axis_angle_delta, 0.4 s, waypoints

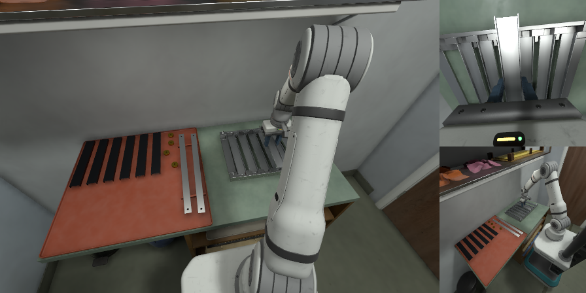R 542 -198 912, 6 0 -100, 2 100 0, 37. Base. Camera 2 135 1519, 67 -13 -73, -19 -98 0

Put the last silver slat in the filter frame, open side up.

position: 2.9 -16.2 -1.2; rotation: -0.19 -0.98 0.00 0.5; gripper: 2.7
base: 0.0 0.0 0.0
